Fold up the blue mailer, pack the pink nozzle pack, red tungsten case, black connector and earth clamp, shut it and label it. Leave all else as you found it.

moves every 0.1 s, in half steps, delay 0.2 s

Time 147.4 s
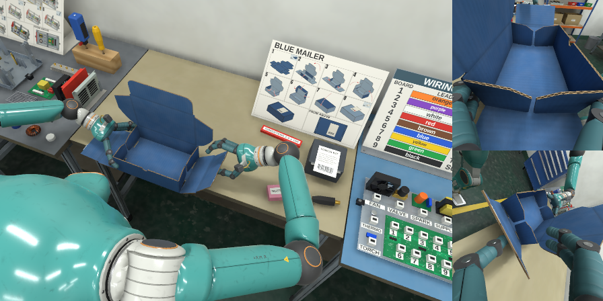C554 R501699392416550522466420550061t500460646i512538647m488538646e549671304 L430725417583547472468500405126t500595630i512416640m488421643e323671393

R495482556505500510500 Lt500479511i500516506m500515505
R482480531509502515500
R473482516514504519500
R469484511520506520500 Lt500481511i500513506m500517506
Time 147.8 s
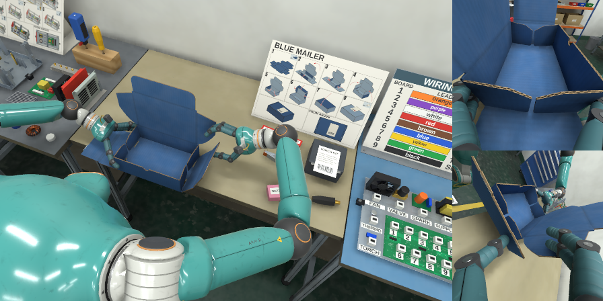C554 R498694403412541524473415546059t500461646i512538647m488537646e545671315 L430725417584547472469500405126t500594631i512418640m488420642e323671392

R466488509526504519500
R463490505530502517500
R455492488532502516500m500502501 Lm500518507
R450496467533500515500
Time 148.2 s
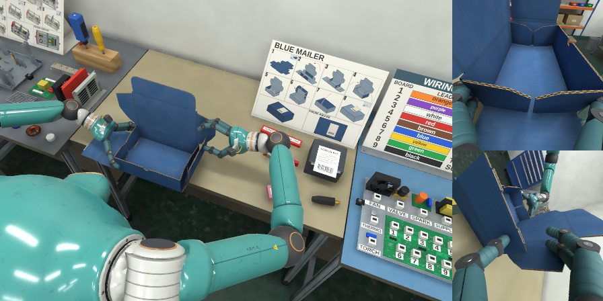C554 R492691404409526531485406531059t500462646i512538647m488537646e542680311 L430725417584547472468500405126t500594631i512418640m488420642e323671392

R452502457536500511500m500501500
R458502458535500508500t500499500m500499500e479544451
R474502474523498505500e488526471
R488502492508498503500t500498500
